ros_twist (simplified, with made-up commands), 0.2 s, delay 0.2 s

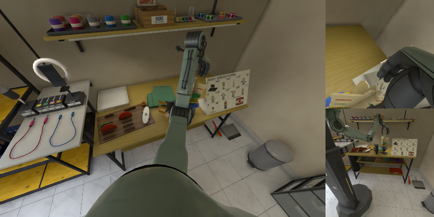R 687 -345 1162, 0 0 -100, 54 -84 0, 68, tips 19 13 149, 27 99 150, 5 100 150, -16 100 146. Base. Head -11 48. Camera 108 -15 1543, 66 -13 -74, -19 -98 0

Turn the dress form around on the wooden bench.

twist: {linear: {x: -0.018, y: -0.012, z: -0.111}, angular: {x: 0.04, y: -0.01, z: 0.00}}
gripper: {position: 0.068}
thumb: {thumb_x: 0.000, thumb_y: 0.000, thumb_z: 0.000}
index: {index_x: 0.000, index_y: 0.000, index_z: 0.000}
middle: {middle_x: 0.000, middle_y: 0.000, middle_z: 0.000}
ring: {ring_x: 0.000, ring_y: 0.000, ring_z: 0.000}
cmd_vel: {linear: {x: 0.000, y: 0.000}, angular: {z: 0.00}}
head: {pan: 0.00, tilt: 0.00}
